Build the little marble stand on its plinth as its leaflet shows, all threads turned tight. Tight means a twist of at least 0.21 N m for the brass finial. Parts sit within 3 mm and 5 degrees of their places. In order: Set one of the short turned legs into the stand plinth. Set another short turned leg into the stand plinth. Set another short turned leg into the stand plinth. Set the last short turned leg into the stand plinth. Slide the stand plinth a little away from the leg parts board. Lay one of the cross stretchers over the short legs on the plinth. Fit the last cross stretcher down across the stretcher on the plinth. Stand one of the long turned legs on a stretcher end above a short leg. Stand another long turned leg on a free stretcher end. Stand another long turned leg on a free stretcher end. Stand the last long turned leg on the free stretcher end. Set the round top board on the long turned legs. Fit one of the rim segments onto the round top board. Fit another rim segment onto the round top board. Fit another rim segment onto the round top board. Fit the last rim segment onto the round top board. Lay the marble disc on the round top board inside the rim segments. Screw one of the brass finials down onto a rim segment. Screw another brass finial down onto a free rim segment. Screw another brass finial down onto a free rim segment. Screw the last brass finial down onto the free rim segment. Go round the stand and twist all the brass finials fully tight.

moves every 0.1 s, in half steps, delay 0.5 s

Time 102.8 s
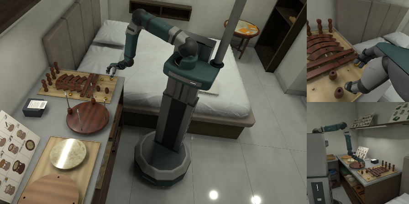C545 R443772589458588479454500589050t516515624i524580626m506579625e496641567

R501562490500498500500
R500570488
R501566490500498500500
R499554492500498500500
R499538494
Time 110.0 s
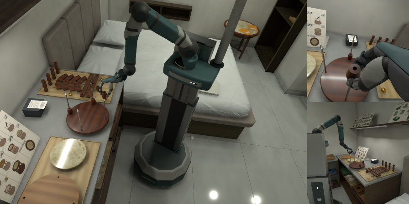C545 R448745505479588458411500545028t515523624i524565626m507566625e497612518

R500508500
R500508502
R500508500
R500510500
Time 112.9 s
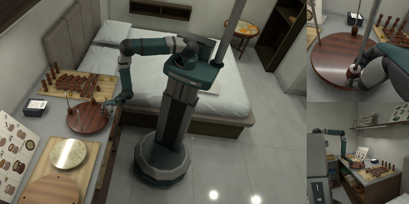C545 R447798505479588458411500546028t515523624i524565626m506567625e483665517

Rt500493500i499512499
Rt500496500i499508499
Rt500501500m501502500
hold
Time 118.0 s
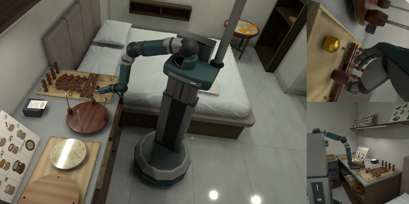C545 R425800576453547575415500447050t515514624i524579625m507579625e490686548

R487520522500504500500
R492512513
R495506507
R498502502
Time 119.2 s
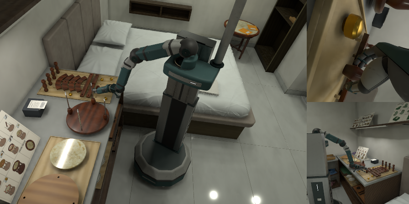C545 R420808585456547577413500451043t515517624i524576625m507576625e496697550

Rt500504500i500501500m500495500
Rt500501500i500501500m500499500
Rt500504499i500497499m500498499
Rt501509498i500494499m500496498
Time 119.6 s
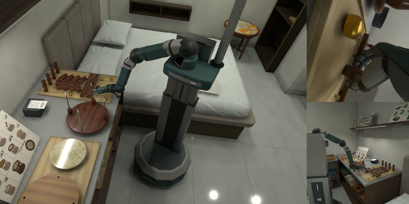C545 R420808585456547577413500451034t515522624i524571625m507570625e496697550

Rt501507498i500495499
Rt501507498
Rt501508498
hold
hold
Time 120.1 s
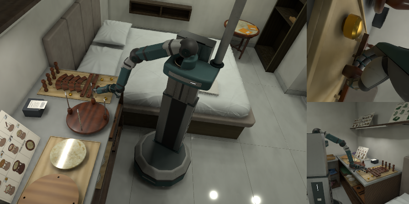C545 R420808585456547577413500451030t515524624i524570625m507568625e496697550

R500490500
R500476500
R502452500
R505432495
R513414480500498500500
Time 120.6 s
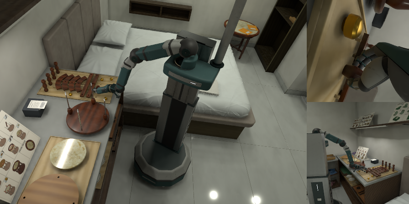C545 R420808585456547577413500451029t515524624i524569625m507568625e496697550

R525408464500496500500t500509498i499495499m499495498
R539410448500494500500t500511498i499494499m499494498
R546416437500492500500
R547420433500490500500t501512498i499494499m500494498
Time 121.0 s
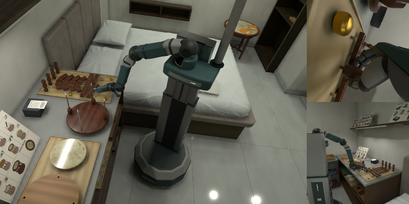C545 R420799584456547577413500450029t516524624i524569625m507568625e491686551

R545422429502488500500i499494499
R538426424502486500500
R529430417500484500500
R514436407500482500500
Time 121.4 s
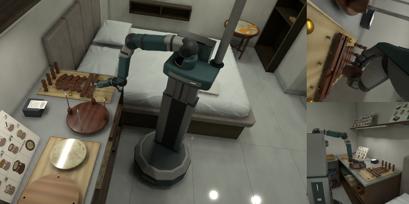C545 R426783576453547575415500447029t515525624i524569625m506568625e486665549

R501444403500480502500
R488454397500478502500
R478462394500476500500
R469466393500476500500
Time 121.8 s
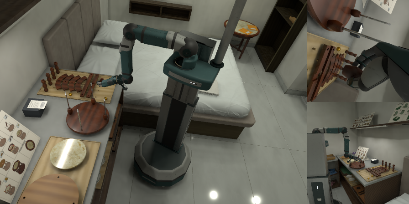C545 R435767560447547570420500440028t515525624i524569625m506568625e485648541

R465470394500478500500
R465470394500478500500
R465470394500478500500
R465470394500480500500t500512497
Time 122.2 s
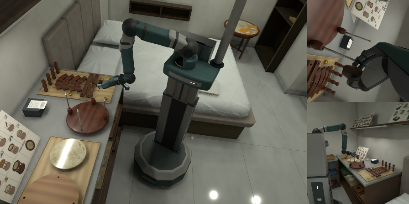C545 R434756540437547562430500428028t515525624i524569625m506568625e485639528

R465470392500480500500
R465470392500480500500
R467470391500482500500
R468472395498482500500
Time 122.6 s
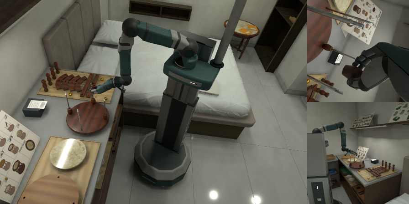C545 R427750518428547551442500418028t515525624i524569625m506568625e487633515

R471476403498484500500
R477496422500488500500
R485516446500492500500
R492526469
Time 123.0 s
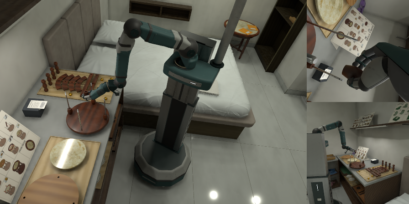C545 R419744496421547540455501411028t515525624i524569625m506568625e490629504

R498524486500498500500
R501516496
hold
hold
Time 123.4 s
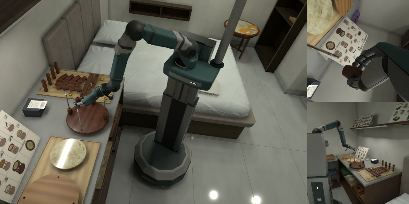C545 R413741478418547532463500407028t515525624i524569625m506568625e492630498

hold
R502500500
R504502497
R504502497
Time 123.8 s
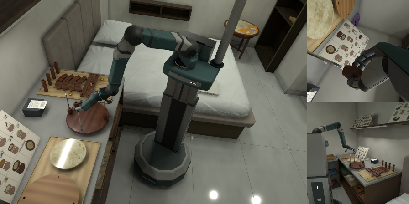C545 R412745476417547531465500406028t515525624i524569625m506568625e491633497

R502504498500500500500
R502504500
R500506500
R500508500
R500510500
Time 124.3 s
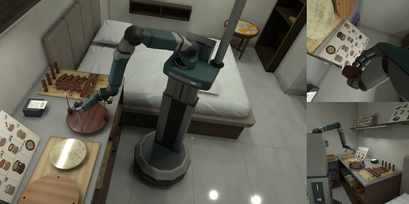C545 R413746475417547531465500406028t515525624i524569625m506568625e491634496

R500510500
R500500500
hold
hold
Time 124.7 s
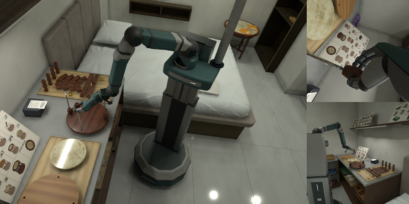C545 R413747475417547531465500406028t515525624i524569625m506568625e491635496

hold
hold
hold
R500500500
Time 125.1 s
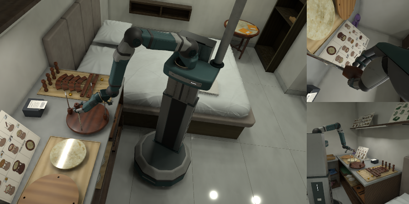C545 R413747475417547531465500406028t514525624i524568625m506568625e491635496

R500498500
R500494500
hold
R498496498
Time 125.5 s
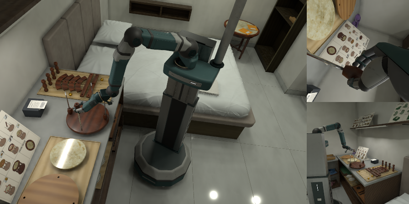C545 R413747475417547531465500406028t514525624i524568625m506568625e491635496

hold
hold
R500502500
R500506500
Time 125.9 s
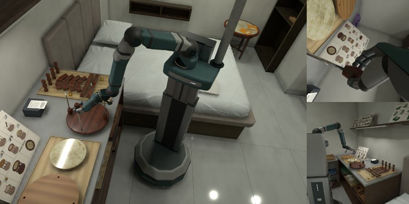C545 R413747475417547531465500406028t514525624i524569625m506568625e491634496

R500508500
R500510500
R500510500
R500500500500500500500
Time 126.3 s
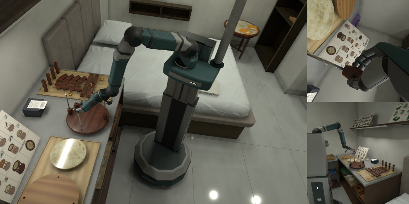C545 R413746475417547531465500406028t514525624i524569625m506568625e491634496

hold
Rt504512497i499493498
hold
hold
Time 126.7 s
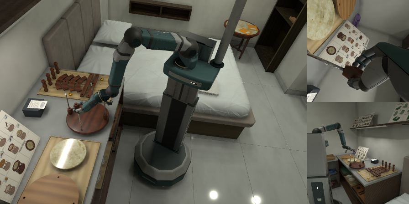C545 R412747475417546531465500406028t513525624i524568625m506568625e490636496

hold
hold
R500498500
R502496500
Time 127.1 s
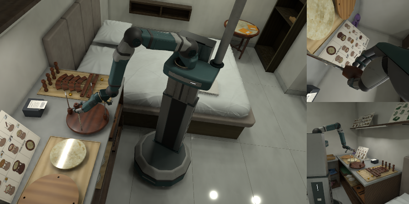C545 R412747475417547531465500406028t514525624i524568625m506568625e491635496

R502496500
R504496501
R504498501
hold
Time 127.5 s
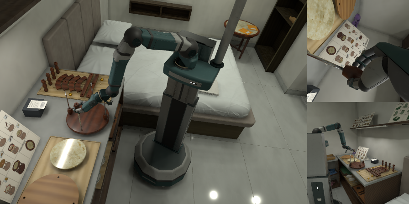C545 R412747475417547531465500406028t515525624i524568625m506567625e491635496

R502502500
R502506500t500513497m500495499
R500508500
R500510500
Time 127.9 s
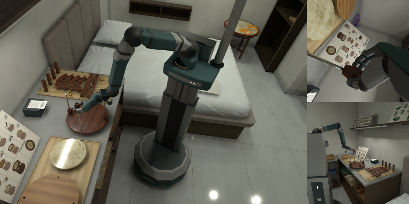C545 R413746475417547531465500406028t516525624i524568625m506567625e491634496

R500510500
R500510500
R500508500
R500508500
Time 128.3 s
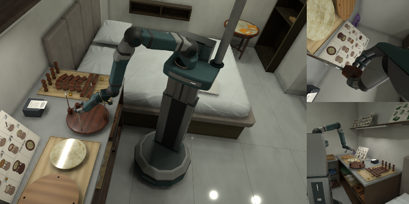C545 R413747475417547531465500406028t515525624i524568625m506567625e491635496

R500506500
hold
hold
R502510500
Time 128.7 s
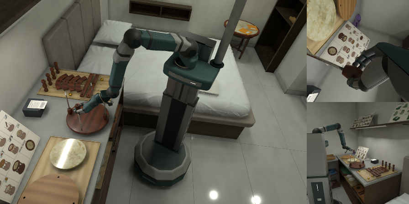C545 R413750475417547531465500406028t515525624i524568625m506567625e490637496

R502522500
R500542502
R500560502
R502582502
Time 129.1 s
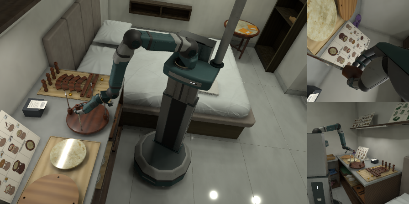C545 R413750475417547531465500406028t515525624i524568625m506567625e490638496

R502598500
R502608500
R504608499
R504604499
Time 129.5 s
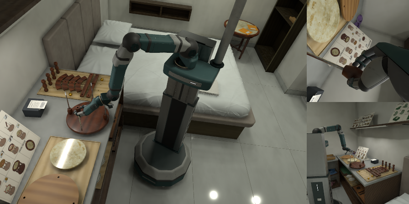C545 R413758475417547531465500406028t515525624i524568625m506568626e488646495

R504598499
R504580499
R504560497
R502540498
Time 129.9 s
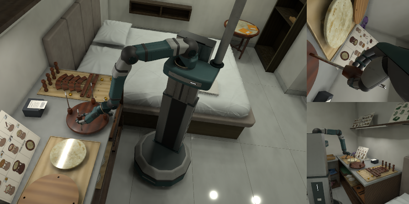C545 R413780475417547531465500406028t514525624i524568625m506568626e488666495

R502524498t501509498i499495499m500495498
R502512500t500503500i500498500m500498500
Rt500499500i500501500m500501500
Rt500497500i500503500m500503500
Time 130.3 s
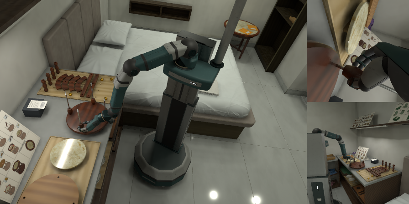C545 R413797476417547531465500406028t514525624i524568625m506568626e491684496

Rt501495500i500505500m500505500
hold
Ri500502500m500504500
Rt500499500i500501500m500502499
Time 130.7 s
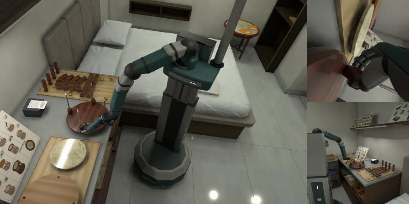C545 R413800475417547531465500406030t514524624i524569625m506569626e492688497

hold
hold
hold
R500492500
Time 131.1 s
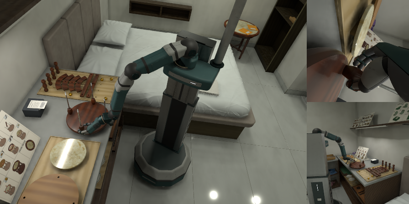C545 R414800475417547531465500406039t515520624i524573625m506574626e492688497

R500480500
R498464500
R498456500
R498462500
R498472502
R498486502
